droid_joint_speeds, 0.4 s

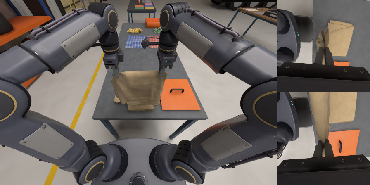R joints -48 17 -22 75 -12 98 116, 404 -109 1152, 0 0 -100, 100 0 0, 8. L joints -36 16 -5 76 -16 99 -60, 403 108 1152, 0 0 -100, 100 0 0, 6. Torso joints 452. Base. Head 0 52. Camera 47 0 1459, 61 0 -79, 0 -100 0

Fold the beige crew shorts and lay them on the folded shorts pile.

[0.00, 0.00, 0.00, 0.00, 0.00, 0.00, 0.00, 0.96, 0.00, 0.00, 0.00, 0.00, 0.00, 0.00, 0.00, 0.96, 0.000, 0.000, 0.000, 0.000, 0.00, 0.00]
